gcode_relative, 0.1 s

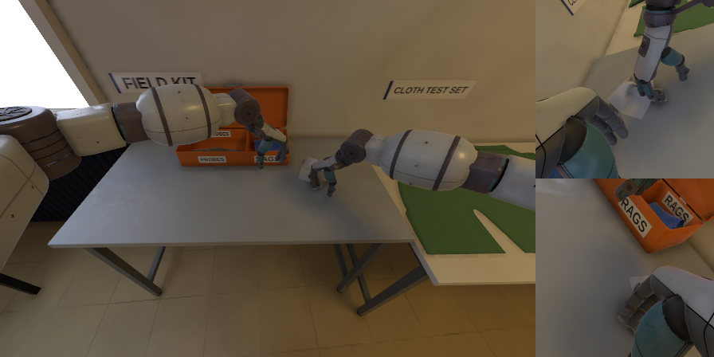R 736 -227 851, -19 -11 -98, 82 52 -22, 58, tips 21 19 153, 30 97 154, 6 98 154. L 770 -13 966, -7 9 -99, -57 81 11, 68, tips 21 -14 153, 30 -102 155, 6 -103 155. Base. Head 0 45. Camera 196 0 1447, 71 0 -71, 0 -100 0

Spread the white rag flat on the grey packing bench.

T1 G91 G1 X-0.3 Y-0.3 Z0.5 A0.0 B0.0 C0.0 S59.4
T2 G91 G1 X2.0 Y-1.5 Z-1.0 A0.1 B0.0 C-0.7 S72.1
